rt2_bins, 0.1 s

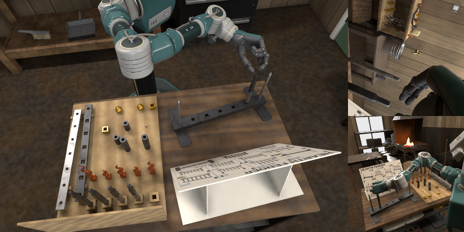R 592 18 220, 79 -44 -42, 48 88 -2, 19, tips 15 29 125, 21 63 126, 6 62 125, -10 40 66, -21 39 60. Base. Camera 799 -569 823, -39 36 -85, 72 70 -4

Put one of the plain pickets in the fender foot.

0 131 127 131 128 128 128 177 128 128 128 128 128 128 128 128 128 128 128 128 128 128 128 128 128 128
